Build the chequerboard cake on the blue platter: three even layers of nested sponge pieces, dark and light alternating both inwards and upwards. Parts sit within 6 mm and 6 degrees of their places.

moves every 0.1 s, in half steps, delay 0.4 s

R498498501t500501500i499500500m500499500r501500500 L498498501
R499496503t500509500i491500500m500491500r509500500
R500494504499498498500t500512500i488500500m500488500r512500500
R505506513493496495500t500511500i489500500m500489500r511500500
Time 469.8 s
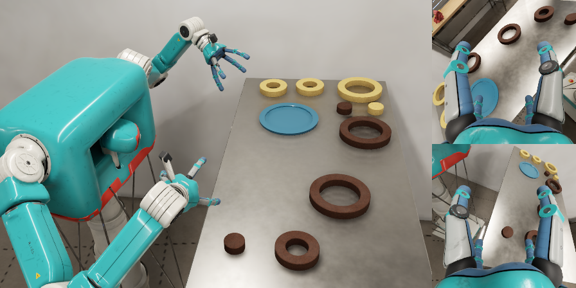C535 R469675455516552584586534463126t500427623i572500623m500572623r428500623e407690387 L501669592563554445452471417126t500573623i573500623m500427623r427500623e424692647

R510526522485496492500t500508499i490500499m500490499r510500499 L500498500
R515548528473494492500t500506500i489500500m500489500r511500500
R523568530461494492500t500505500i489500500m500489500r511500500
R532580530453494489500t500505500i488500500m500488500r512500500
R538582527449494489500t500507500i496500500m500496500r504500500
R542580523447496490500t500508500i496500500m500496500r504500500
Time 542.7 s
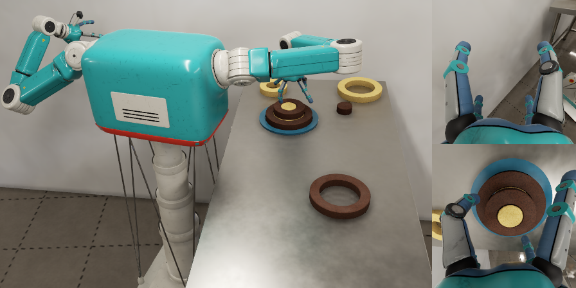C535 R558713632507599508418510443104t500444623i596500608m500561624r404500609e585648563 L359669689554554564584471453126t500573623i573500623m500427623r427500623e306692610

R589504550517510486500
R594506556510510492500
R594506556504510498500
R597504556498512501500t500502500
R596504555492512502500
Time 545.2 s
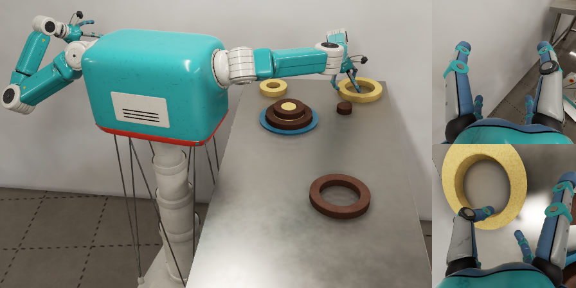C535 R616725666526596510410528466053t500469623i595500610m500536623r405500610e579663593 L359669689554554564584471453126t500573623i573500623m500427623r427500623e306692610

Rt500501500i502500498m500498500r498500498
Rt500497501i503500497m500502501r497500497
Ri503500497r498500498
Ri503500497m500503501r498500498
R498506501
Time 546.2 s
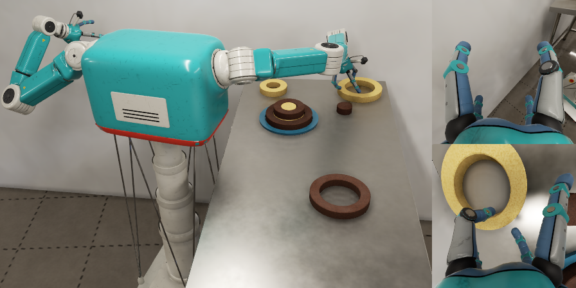C535 R616726666526596510410528466043t500472623i592500612m500529623r408500613e579663593 L359669689554554564584471453126t500573623i573500623m500427623r427500623e306692610

R499514498i503500497
hold
hold
R500498500t500501500m500499500r494500495
Rt500505500m500495500
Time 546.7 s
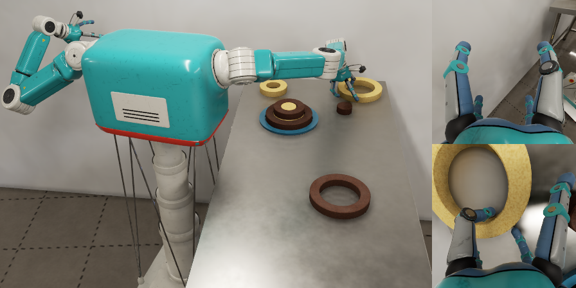C535 R616735667525596510410527466043t500471623i593500611m500529623r410500614e577668595 L359669689554554564584471453126t500573623i573500623m500427623r427500623e306692610

Rr494500495
Rt500505500m500495500
Rt500505500m500495500
Rt500505500m500495500
Rt500505500m500495500
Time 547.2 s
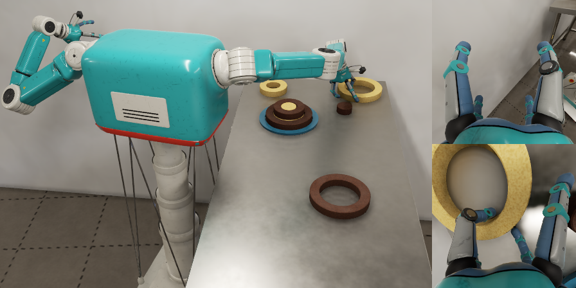C535 R616736667525596510410527466039t500474623i593500612m500526623r406500611e577669595 L359669689554554564584471453126t500573623i573500623m500427623r427500623e306692610

Rt500499500m500495500
Rt500504498m500495498
Rt500511495i501500499m500486493r502500502
Rt500518491i498500501m500478487r505500504
Rt500518491i496500503m500477487r507500506
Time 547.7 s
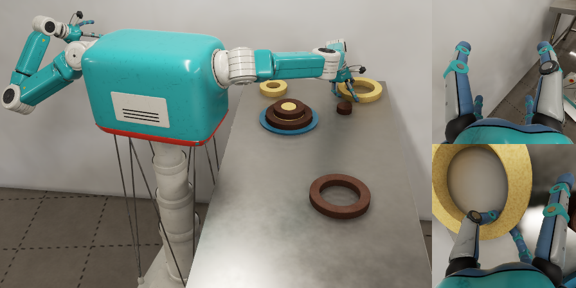C535 R616736667526596510410527466027t500480624i593500612m500521623r404500609e577669595 L359669689554554564584471453126t500573623i573500623m500427623r427500623e306692610

Ri496500503
R499486498i497500502r505500504
R497470499500502500500r505500504e506480494
R482454492502506499500r505500503e516468480
R458442482502508499500
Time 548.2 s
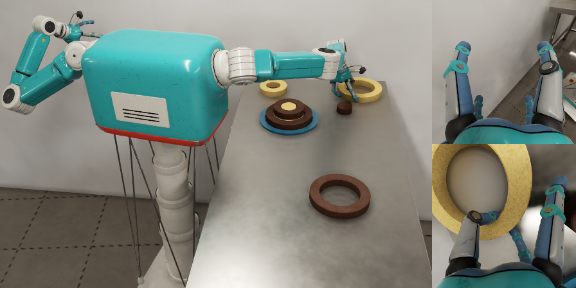C535 R616736667525596510410527466024t500481623i588500616m500519622r408500613e577669595 L359669689554554564584471453126t500573623i573500623m500427623r427500623e306692610

R434444470502510499500
R419456464500514500500i502500499r504500502
R410466460500514500500r506500503
R406472460500514500500
R405474459498514501500r505500503
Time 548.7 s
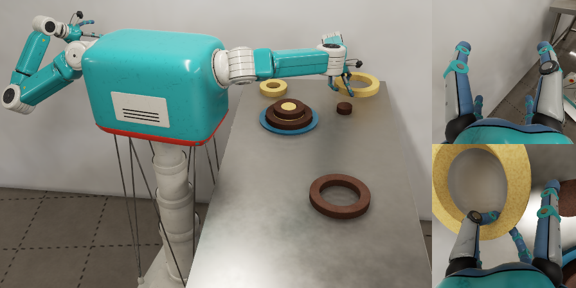C535 R610726664526596509408527471024t500481623i583500619m500519622r416500618e580663590 L359669689554554564584471453126t500573623i573500623m500427623r427500623e306692610

R405474459498514501500r505500502
R406474460498516501500
R406474460497516499500
R406474460497514499500
R406474460497514499500
